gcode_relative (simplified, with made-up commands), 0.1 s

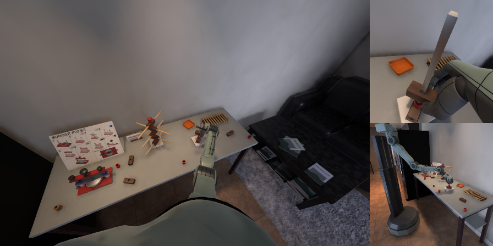R 796 160 128, 0 31 -95, 100 -2 -1, 28, tips 20 31 148, 31 78 150, 8 78 149, -14 52 67. Base. Head 23 46. Camera 105 32 968, 64 27 -72, 39 -92 0

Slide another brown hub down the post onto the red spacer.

G91 G1 X-0.2 Y0.3 Z-6.2 A0.0 B0.0 C0.0 S28.6
M100 (index) -0.5 1.0 0.0
